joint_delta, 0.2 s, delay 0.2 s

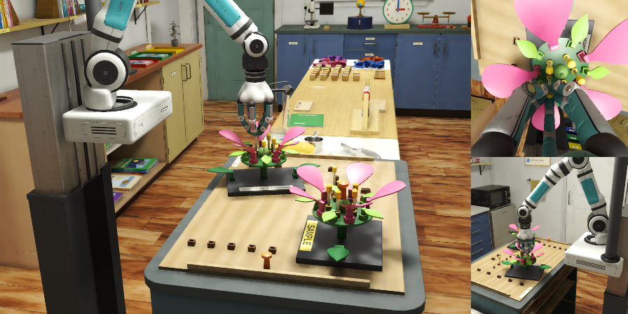R joints -19 14 126 0 40 147, 450 140 171, 0 0 -100, -61 -79 0, 7, tips 0 -11 147, 11 -3 147, 7 10 147, -7 10 146, -11 -3 147. Torso joints 786. Base. Camera 770 -1396 634, -23 92 -33, 97 23 -3

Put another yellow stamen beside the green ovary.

R499508505498484502493t500512493i485505491m489485489r510488490l516506490 B500500500
